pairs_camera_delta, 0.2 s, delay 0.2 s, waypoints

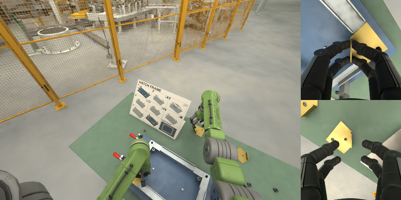R 329 166 849, 0 71 70, -99 11 -11, 43, tips 19 -30 147, 18 30 147, -18 30 147, -18 -30 146. L -50 379 646, -3 72 70, -98 10 -15, 0, tips 18 6 146, 18 -6 146, -18 -6 146, -18 7 146. Base. Camera 1669, 0 -71 -70

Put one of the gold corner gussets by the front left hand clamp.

R: position x=+0 y=+26 z=+27 rotation rx=+0.0 ry=+0.4 rz=+0.3 grip=-30 thumb thumb_x=+0 thumb_y=+17 thumb_z=-3 index index_x=+0 index_y=-20 index_z=-4 middle middle_x=+0 middle_y=-20 middle_z=-4 ring ring_x=+0 ring_y=+19 ring_z=-4 | L: position x=+0 y=+0 z=+0 rotation rx=-0.2 ry=-0.1 rz=-0.4 grip=+1 thumb thumb_x=+0 thumb_y=+3 thumb_z=+0 index index_x=+0 index_y=-2 index_z=+0 middle middle_x=+0 middle_y=-3 middle_z=+0 ring ring_x=+0 ring_y=+3 ring_z=+0 | base forward=+1 left=+0 turn_left=+0.0
